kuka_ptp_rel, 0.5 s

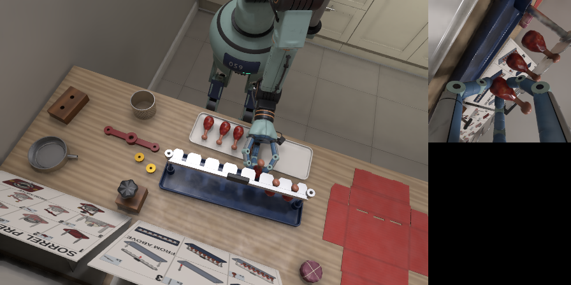R joints -19 42 133 13 -78 -7, 532 141 82, 96 11 -25, 24 12 96, 28, tips 0 -22 144, 19 11 144, -19 11 144. Torso joints 280. Base. Camera 908 41 910, -46 -5 -89, -27 96 9

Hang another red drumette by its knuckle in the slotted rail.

PTP_REL {A1 1.55, A2 -0.89, A3 -5.29, A4 -1.19, A5 9.01, A6 -0.79}
GRIP(13.5)
SET_middle({middle_x 0.1, middle_y 1.0, middle_z -0.1})
